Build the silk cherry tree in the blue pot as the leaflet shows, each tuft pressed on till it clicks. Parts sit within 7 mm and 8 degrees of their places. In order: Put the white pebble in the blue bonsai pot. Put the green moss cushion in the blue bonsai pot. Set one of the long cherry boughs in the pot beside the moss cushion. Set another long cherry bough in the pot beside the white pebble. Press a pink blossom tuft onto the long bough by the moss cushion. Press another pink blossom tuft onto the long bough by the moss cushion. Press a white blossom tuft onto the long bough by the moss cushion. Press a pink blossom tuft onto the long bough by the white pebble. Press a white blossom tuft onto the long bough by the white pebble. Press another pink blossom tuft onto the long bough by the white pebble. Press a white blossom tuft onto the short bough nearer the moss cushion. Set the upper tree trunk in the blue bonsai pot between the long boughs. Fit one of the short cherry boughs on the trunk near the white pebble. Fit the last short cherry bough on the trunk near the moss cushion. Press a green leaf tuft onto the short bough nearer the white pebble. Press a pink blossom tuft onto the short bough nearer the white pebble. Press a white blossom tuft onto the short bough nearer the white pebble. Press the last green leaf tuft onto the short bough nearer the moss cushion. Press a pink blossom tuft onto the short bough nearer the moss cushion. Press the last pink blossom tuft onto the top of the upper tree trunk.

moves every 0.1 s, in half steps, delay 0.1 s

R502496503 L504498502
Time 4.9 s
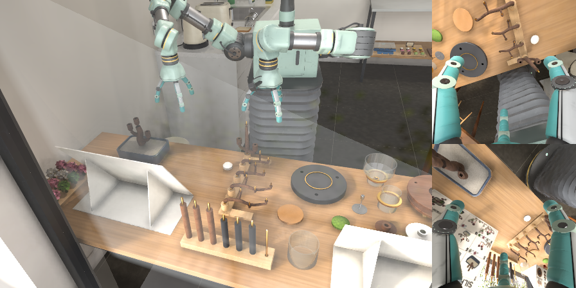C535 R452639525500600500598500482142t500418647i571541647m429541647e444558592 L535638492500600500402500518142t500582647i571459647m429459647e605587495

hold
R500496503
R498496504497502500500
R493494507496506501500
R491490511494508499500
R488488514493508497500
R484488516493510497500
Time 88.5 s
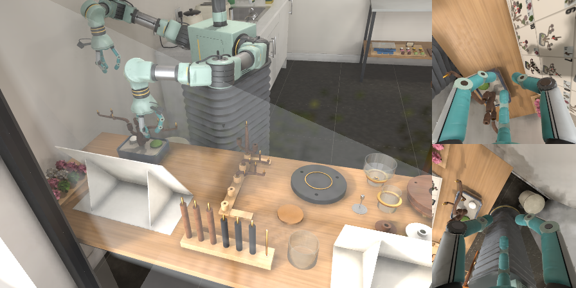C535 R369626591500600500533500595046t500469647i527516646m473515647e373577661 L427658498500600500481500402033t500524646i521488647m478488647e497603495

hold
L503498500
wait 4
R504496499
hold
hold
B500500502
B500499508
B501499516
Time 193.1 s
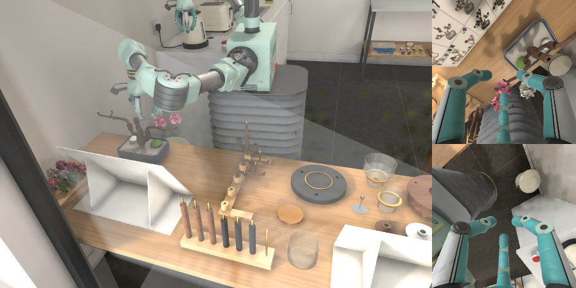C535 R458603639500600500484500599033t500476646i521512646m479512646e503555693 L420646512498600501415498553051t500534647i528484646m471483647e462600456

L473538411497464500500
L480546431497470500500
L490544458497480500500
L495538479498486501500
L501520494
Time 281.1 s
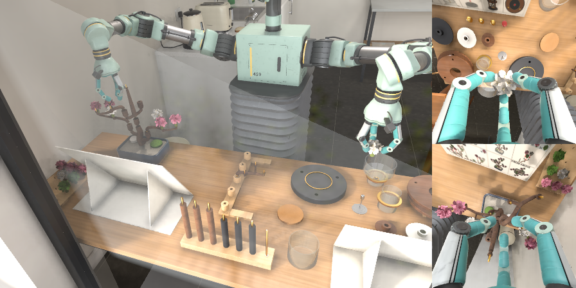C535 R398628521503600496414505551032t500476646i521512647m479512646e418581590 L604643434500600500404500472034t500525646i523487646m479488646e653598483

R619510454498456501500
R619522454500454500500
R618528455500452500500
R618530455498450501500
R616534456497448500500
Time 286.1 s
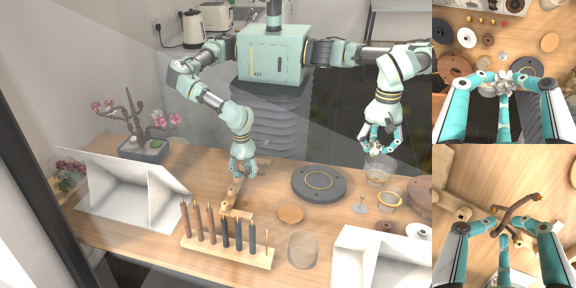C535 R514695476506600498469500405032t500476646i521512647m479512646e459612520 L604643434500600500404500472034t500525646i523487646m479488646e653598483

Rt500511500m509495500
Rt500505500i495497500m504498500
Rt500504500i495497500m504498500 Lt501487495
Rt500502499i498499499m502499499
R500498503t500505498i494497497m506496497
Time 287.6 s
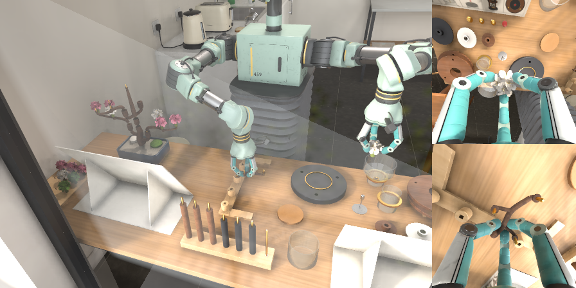C535 R514695476506600499469501405012t500485647i513508646m490508645e459612520 L604643434500600500404500472034t500525646i523487646m479488646e653598483

R500466503
R500466503
R500470503t500506497i499496499m499496500
R500480503
hold
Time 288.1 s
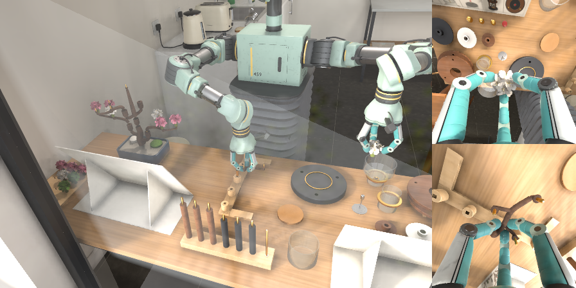C535 R514688476507600500469502405012t500485646i513508646m489507646e459608520 L605643434500600500404500472034t500525646i523487646m479488646e653598483

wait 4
Rt500507497m500496499
Rm500495499
hold
hold
R496482505500510500500t500513494i492491495m507491495
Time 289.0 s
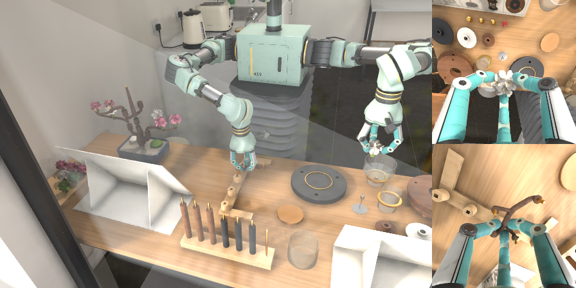C535 R514688476507600500469502405012t500485646i513508646m489507646e459607520 L604643434500600500404500472034t500525646i523487646m479488646e653598483

R493464507500522500500t500519489i484485487m516485487
R483444514502538499500t500523486i479483483m521483483
R475434523502552499500i481484484m518484485
R463430531502566499500t500524485i481484485
R456432539502574499500
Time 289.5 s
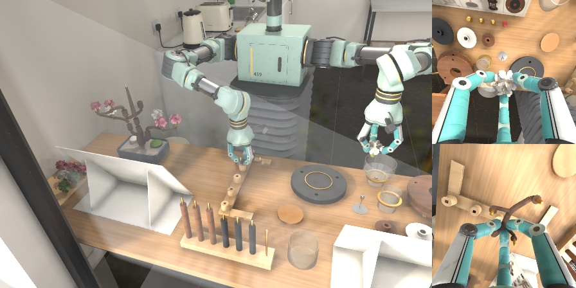C535 R511680477508600499451503413008t500486646i511506644m492506644e455602523 L605643434500600500404500472034t500525646i523487646m479488646e653598483

R450438543502578499500
R448444544502578499500t500525484m517484485
R448448544500580500500t500526483i480483483m518483484
R450452543500580500500t500527482i478482482m520482483
R450456543499580498500
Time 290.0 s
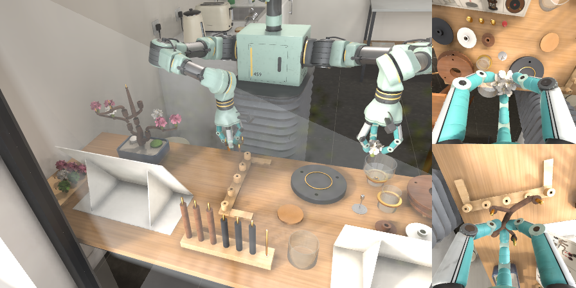C535 R500666486507600495410504456008t500486646i511506644m492506644e443594533 L604643434500600500404500472034t500525646i523487646m479488646e653598483

R450458543500578497500m519482482
R450460543500578497500
R450462543502578499500
R451464542500578500500
R451464542500580500500
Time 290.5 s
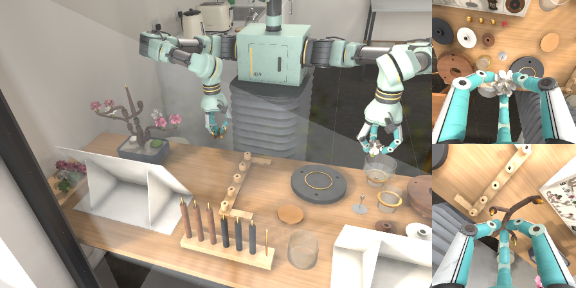C535 R489657495504600492402505517007t500486646i510506644m492506644e433590545 L604643434500600500404500472034t500525646i523487646m479488646e653598483

R451466542500580500500i480482482m518482483
R451468542499578498500
R450468541499578498500
R451470542499578498500
R453470541500578500500
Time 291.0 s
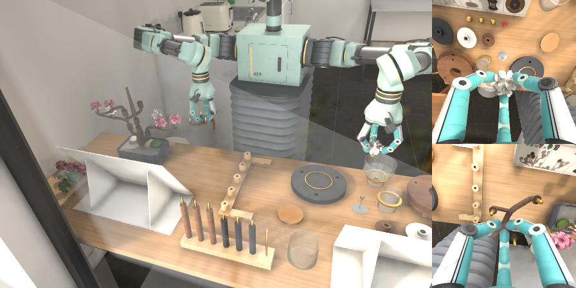C535 R478650503499600490430507571007t500486646i510506644m492506644e426587557 L605643434500600500404500472034t500525646i523487646m479488646e653598483

R453470541500578500500
R452470539500580500500t501527482i480482484m517481484
R450472541500580500500
R451474542500578500500
R450474543498578501500 Lt501488496m512506495
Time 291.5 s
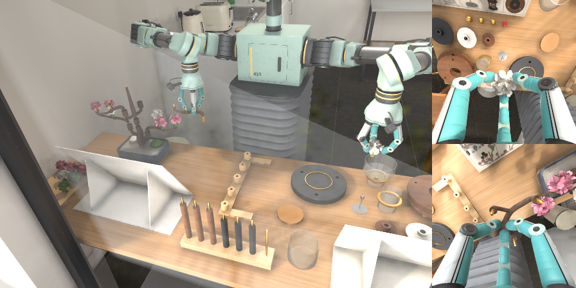C535 R466644512494600492485507599007t500486646i510506644m492506644e421586568 L604643434500600500404500472034t500525646i523487646m479488646e653598483

R450474543498578501500
R450474543498578501500t501527482i481482484m516481485
R449474542500578500500
R449474542500578500500
R447474543500578500500t501527482i482482485m515481486
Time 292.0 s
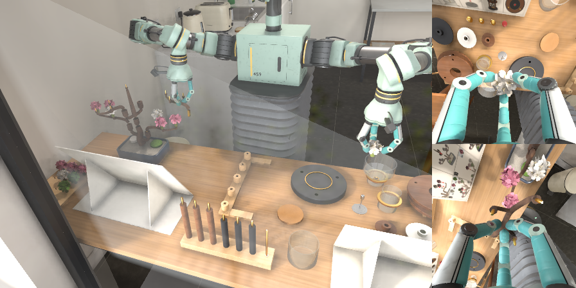C535 R454638522490599496550508586007t500486646i510506645m492506644e417586582 L604643434500600500404500472034t500525646i523487646m479488646e653598483

R448476544501578502500
R447476546501578502500
R447476546500578503500
R443478548500578503500
R442478549501580502500i483482485m514481486
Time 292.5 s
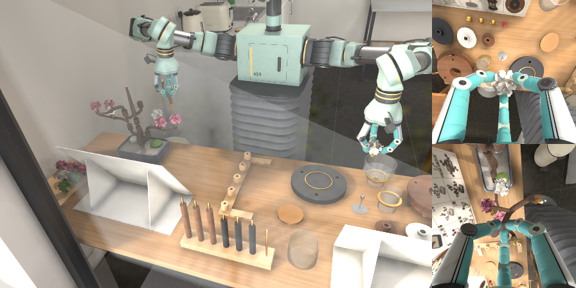C535 R441633532489599503591509541007t500486646i510506645m492506644e415587593 L604643434500600500404500472034t500525646i523487646m479488646e653598483

R440480550501578502500 Lt501487495m511506495
R438480551501578502500
R435482554501578502500t501527482i484482486m513481487
R432484553501576502500
R437492553501570502500
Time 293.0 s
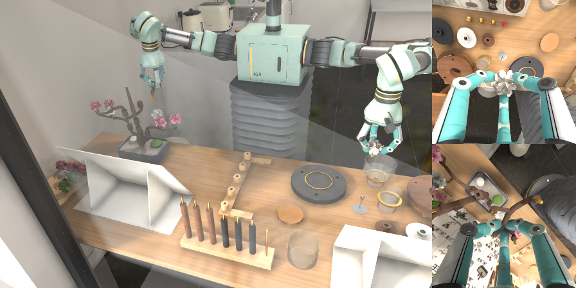C535 R428629542492599509599509486007t500486646i510506645m492506644e414589602 L604643434500600500404500472034t500525646i523487646m479488646e653598483

R443500548501560502500
R458508537501546502500
R471512525501532502500
R485512513501520502500t501527481i485481486m512481487
R495508506501510502500
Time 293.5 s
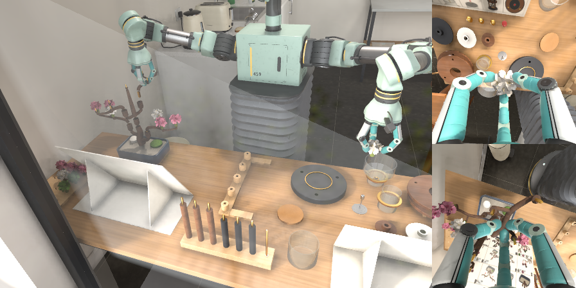C535 R416630551496599512583510445007t500486646i510506645m492506644e414593611 L604643434500600500404500472034t500525646i523487646m479488646e653598483

hold
Rt501528481i484481486m512480487
R501498502t501528480i483481485m513480486
hold
hold
hold
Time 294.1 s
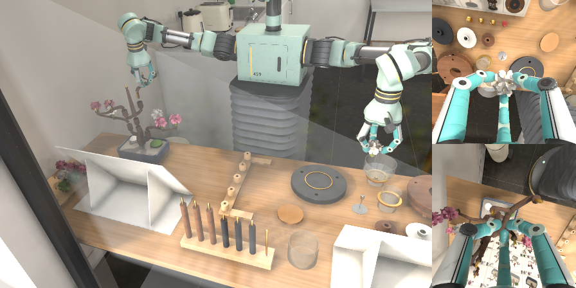C535 R415631552496599513580511442007t500487645i510506645m492506644e414594612 L604643434500600500404500472034t500525646i523487646m479488646e653598483

R502498503500502500500t501529479i483480484m513479485
Rt501529479
Rt501529479m514478485
Rt501529479i482479484
hold
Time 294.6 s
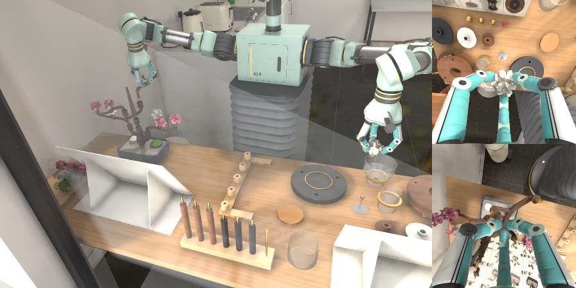C535 R416631552496599513580511441007t500487645i510506645m492506645e413594612 L604643434500600500404500472034t500525646i523487646m479488646e653598483

hold
Rt501522485i485481485m514478484
Rt501523485i484481484m515477483
R503496500t501523484i483480483m515477482
hold
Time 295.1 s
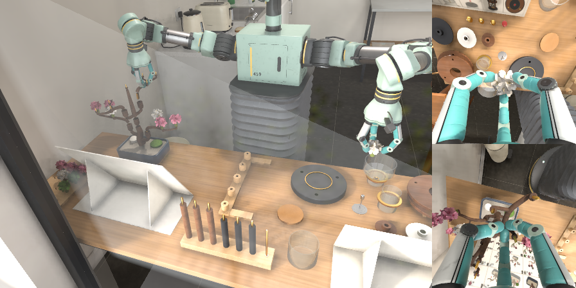C535 R416631552496599513580511441004t500491642i509505645m491506646e413594612 L604643434500600500404500472034t500525646i523487646m479488646e653598483

Rt501523484i484481483
R501498502t501522485i484481484
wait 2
R501498502499502496500
R498498501499504491500t501522486m516476482
R496498501498508487500
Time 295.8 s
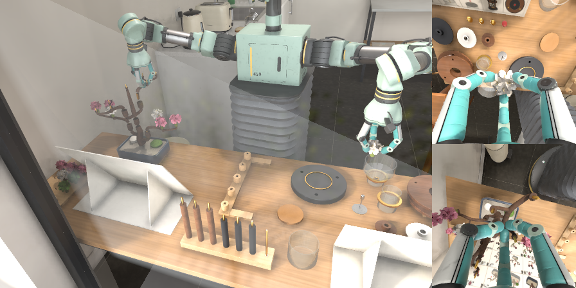C535 R416631552497599513580510441004t500491642i509505645m491506646e413594611 L604643434500600500404500472034t500525646i523487646m479488646e653598483

R496498501497510485500
R497502502498508487500t501521486m516476481
R498504501499506491500
R500510503
R501512502t501521487i484482484
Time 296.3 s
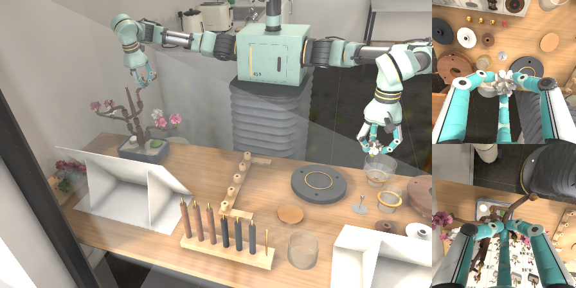C535 R415632551507599511577502436004t500491642i509505645m491506646e413595612 L604643434500600500404500472034t500525646i523487646m479488646e653598483

R502516503
R501514502 Lt501487494m511507495
R501508502
Rt501520487m516476480
hold
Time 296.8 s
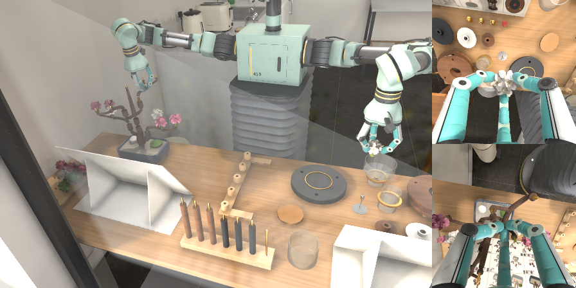C535 R415635551508599511576501436004t500491642i509505645m491506646e413597612 L604643434500600500404500472034t500525646i523487646m479488646e653598483

Rt501520488
hold
R501500502
R501506502t501520488i483482484m517475479
R502514503
R502518503501500502500t501519488
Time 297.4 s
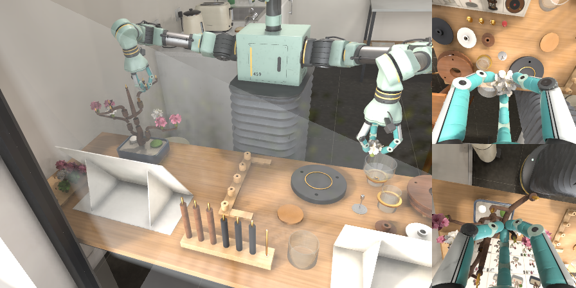C535 R415636551508599511577501436004t500491642i509505645m491506646e413598612 L604643434500600500404500472034t500525646i523487646m479488646e653598483

R502518503
R501512502t501519489i484482484
hold
hold
Rt501514492i487486488m516483484
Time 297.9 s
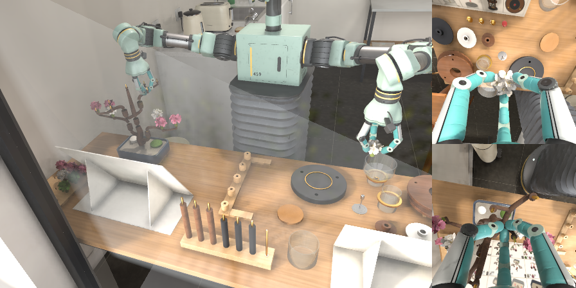C535 R415639551507599512576502436004t500491643i509505645m491506646e412599613 L604643434500600500404500472034t500525646i523487646m479488646e653598483

Rt500505498i496495497m505493496
R501498502t500499500i501500500m499500500
Rt500498500i502501500m498501500
Rt500496500i503502500m496502500
Rt500496500i503502500m495502500
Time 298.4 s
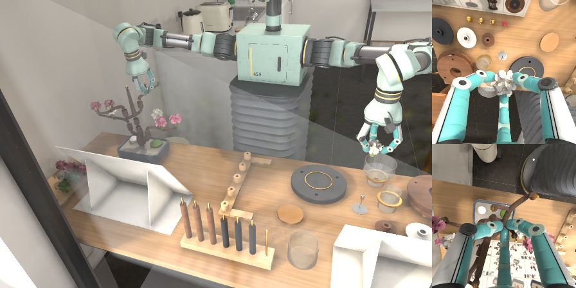C535 R415639551507599512576502436008t500489643i511506646m490507646e412599613 L604643434500600500404500472034t500525646i523487646m479488646e653598483

Rt500488503i509506501m490505501
Rt500490503i509506501
Rt500493503i506504501m494503501
Rm497501500
Rt500498501i501500500
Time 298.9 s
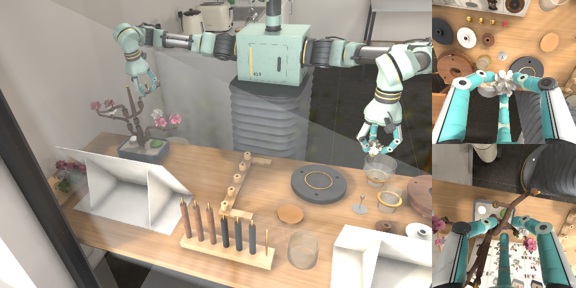C535 R415640551507599512577502436031t500477646i521512647m480512647e412600613 L604643434500600500404500472034t500525646i523487646m479488646e653598483

Rm499500500
R501494502
R500482500
R499470498 Lt501487495
R497458500
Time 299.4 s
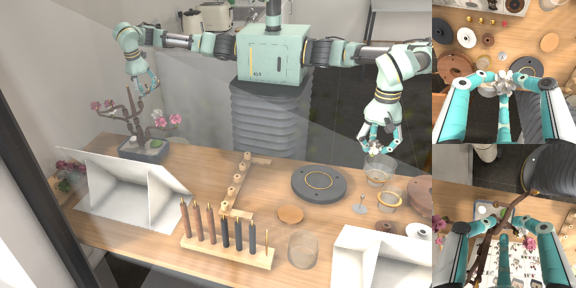C535 R415638551507599512577502436032t500476647i521512647m479512646e412599612 L604643434500600500404500472034t500525646i523487646m479488646e653598483

R493454500498504501500
R476448507497514502500
R453446517493526505500
R424450528491538509500e511472522
R407458535490546510500e510478525
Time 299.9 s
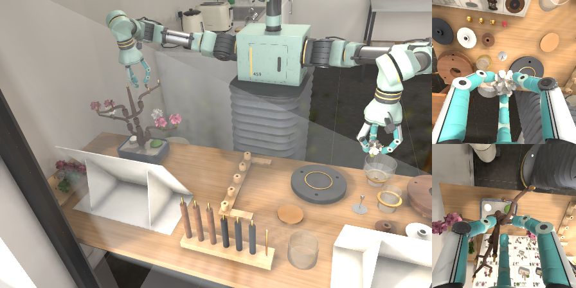C535 R407627553506600507567501426032t500476647i521512647m479512646e414593614 L604643434500600500404500472034t500525646i523487646m479488646e653598483

R402472535491546511500
R414488532493540510500
R435504522496528508500
R459514515496518505500
R481512508498510504500
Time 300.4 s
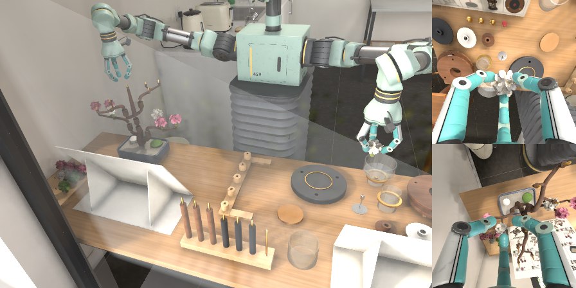C535 R390624558502600501545500411032t500476647i521512647m479512646e415593617 L604643434500600500404500472034t500525646i523487646m479488646e653598483

hold
hold
hold
hold
B500499501
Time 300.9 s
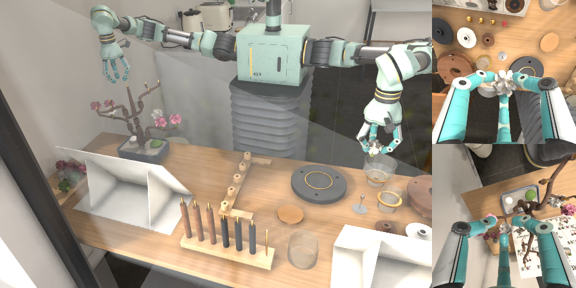C535 R388626558500600500542500409032t500476647i521512647m479512646e414594618 L604643434500600500404500472034t500525646i523487646m479488646e653598483

B499494506
B497484515
B495472525
B493460535
B492451544
